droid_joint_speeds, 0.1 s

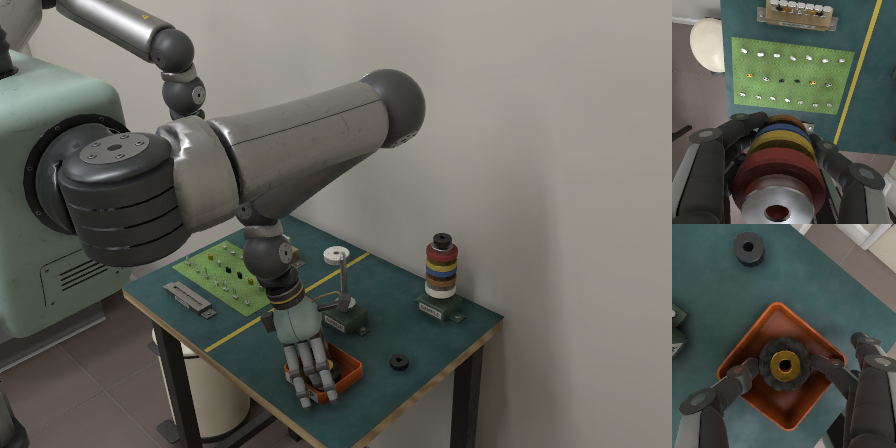R joints 94 11 -133 120 -69 -21 -23, 380 -166 774, 16 -28 -95, -76 -65 6, 53, tips 0 -35 144, 23 78 145, 0 36 147, -23 79 145. L joints 118 41 -126 124 -65 9 -101, 435 208 939, -1 0 -100, 0 -100 0, 51, tips 0 33 145, 23 -26 146, 0 -36 147, -23 -27 146. Torso joints 732. Base. Camera -189 -775 1530, 62 61 -50, 68 -73 -5

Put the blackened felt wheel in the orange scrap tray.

[0.00, 0.00, 0.00, 0.00, 0.00, 0.00, 0.00, 0.57, 0.000, -0.026, 0.001, 0.000, 0.000, 0.000, 0.000, 0.023, -0.007, 0.000, 0.000, 0.000, 0.00, 0.00, 0.00, 0.00, 0.00, 0.00, 0.00, 0.71, 0.000, 0.000, 0.000, 0.000, 0.000, 0.000, 0.000, 0.000, 0.000, 0.000, 0.000, 0.000, 0.000, 0.000, 0.000, 0.00]
